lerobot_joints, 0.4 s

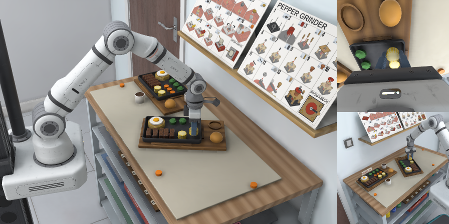R joints -3 38 96 0 46 19, 631 28 926, 1 1 -100, -29 -96 -1, 35. Torso joints 519. Base. Camera 180 -1333 1968, 20 81 -55, 97 -24 0
{"j1.pos": -2.7, "j2.pos": 38.4, "j3.pos": 95.6, "j4.pos": 0.4, "j5.pos": 45.7, "j6.pos": 19.1, "grip.pos": 31, "t1.pos": 518.9, "forward.pos": 0.0, "left.pos": 0.0, "turn_left.pos": 0.0}

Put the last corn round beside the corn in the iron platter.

{"j1.pos": -2.6, "j2.pos": 40.5, "j3.pos": 95.9, "j4.pos": 0.5, "j5.pos": 43.3, "j6.pos": 19.0, "grip.pos": 45, "t1.pos": 518.9, "forward.pos": -0.1, "left.pos": 0.0, "turn_left.pos": 0.0}
